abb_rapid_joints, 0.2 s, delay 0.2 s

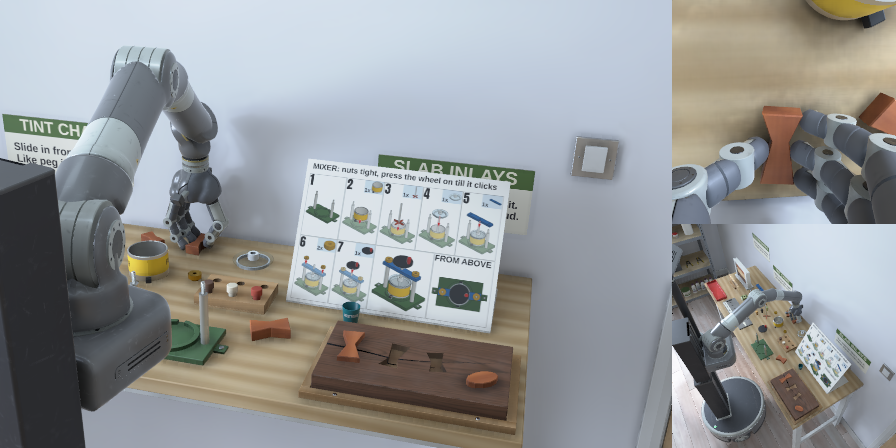R joints -22 63 2 61 -17 61 -91, 731 287 30, 6 5 -100, -14 99 4, 18, tips 0 -26 176, 30 22 178, 0 16 179, -30 21 179. Torso joints 815. Base. Camera -691 -768 833, 82 40 -40, 45 -89 3
MoveAbsJ [-21.8,62.9,1.8,61.1,-17.0,61.0,-91.4], vmax, fine, tool0;
g_MoveTo 18.4;
Set_thumb [0.0,-26.1,176.2];
Set_index [30.3,22.2,178.5];
Set_middle [0.0,15.6,178.6];
Set_ring [-30.3,21.2,178.7];
Set_torso [815.4];
Set_base [0.0,0.0,0.0];

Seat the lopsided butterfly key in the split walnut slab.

g_MoveTo 0.4;
Set_thumb [0.0,-9.5,169.9];
Set_index [30.3,13.5,175.0];
Set_middle [0.0,9.2,175.7];
Set_ring [-30.3,12.1,175.2];
Set_base [-0.1,0.0,0.0];
